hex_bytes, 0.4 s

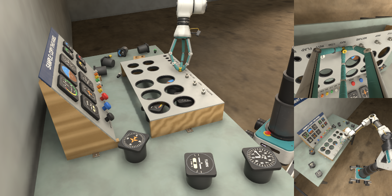R 126 493 1049, -11 93 -34, -29 -36 -89, 11, tips 0 -10 198, 11 7 199, -10 7 199. Base. Camera 1392, -4 53 85, 100 8 0

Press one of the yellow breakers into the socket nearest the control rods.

7FE802804800800800EE98008087EE80680D802800800800805800801
